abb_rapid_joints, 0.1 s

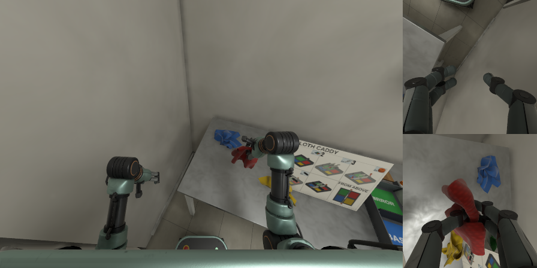R joints 6 1 129 6 -106 25, 495 -222 1092, 48 7 -87, 82 -39 42, 0, tips 0 -8 145, 12 9 146, -12 9 146. L joints -10 4 131 4 -109 -77, 384 250 996, 21 0 -98, -17 98 -4, 44, tips 0 31 145, 12 -30 147, -12 -30 146. Torso joints 861. Base. Head 0 49. Camera 132 2 1620, 66 0 -75, 0 -100 0
T_ROB_R: MoveAbsJ [6.3,1.4,128.7,5.8,-105.8,25.0], vmax, fine, tool0;
T_ROB_R: g_MoveTo 0.0;
T_ROB_R: Set_thumb [0.0,-7.7,145.0];
T_ROB_R: Set_index [11.5,8.7,146.4];
T_ROB_R: Set_middle [-11.5,9.3,146.3];
T_ROB_L: MoveAbsJ [-9.6,4.5,130.5,4.3,-108.7,-76.9], vmax, fine, tool0;
T_ROB_L: g_MoveTo 44.0;
T_ROB_L: Set_thumb [0.0,31.2,145.4];
T_ROB_L: Set_index [11.5,-30.0,146.5];
T_ROB_L: Set_middle [-11.5,-29.8,146.5];
Set_torso [861.2];
Set_base [0.0,0.0,0.0];
Set_head [0.0,48.6];

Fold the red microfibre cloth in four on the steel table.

T_ROB_R: MoveAbsJ [6.3,1.5,128.7,5.9,-105.8,25.1], vmax, fine, tool0;
T_ROB_R: Set_thumb [0.0,11.8,133.7];
T_ROB_R: Set_index [11.5,-7.6,139.1];
T_ROB_R: Set_middle [-11.5,-6.7,138.8];
T_ROB_L: MoveAbsJ [-9.6,4.3,130.6,4.1,-108.7,-77.0], vmax, fine, tool0;
T_ROB_L: Set_thumb [0.0,31.5,145.3];
T_ROB_L: Set_index [11.5,-30.1,146.5];
T_ROB_L: Set_middle [-11.5,-30.0,146.4];
Set_base [-7.1,-31.7,-0.4];
